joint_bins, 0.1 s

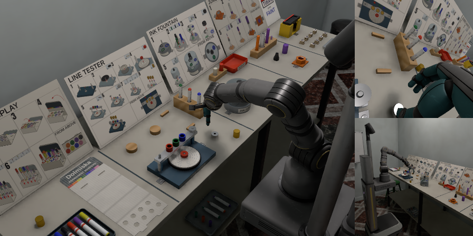R joints -75 28 -77 120 -6 30 60, 470 -33 948, 0 0 -100, 64 -77 0, 38, tips 13 14 104, 20 65 105, 5 65 105. Torso joints 531. Base. Camera -228 975 1920, 50 -60 -62, -77 -64 -1

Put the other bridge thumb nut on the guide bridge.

141 131 139 132 130 116 124 120 128 128 128 128 128 128 128 128 128 128 128 128 128
